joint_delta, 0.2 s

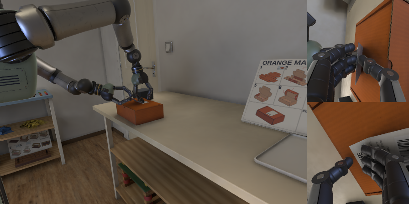R joints 109 0 -122 74 -65 18 10, 621 -11 94, 15 -6 -99, -89 43 -16, 15, tips 0 -18 145, 23 15 146, 0 15 146, -23 15 146. L joints 54 47 -95 129 24 -47 65, 531 -2 115, 78 -53 -34, -39 1 -92, 0, tips 0 8 144, 23 -14 147, 0 -8 145, -23 -13 147. Torso joints 700. Base. Camera 56 -864 326, 57 78 -24, 80 -60 -7

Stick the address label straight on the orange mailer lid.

R494498496497503495500504t500500500i500504502m500505502r500503502 L502501502504497496502503t500503500i500496500m500497500r500496500 B500500500
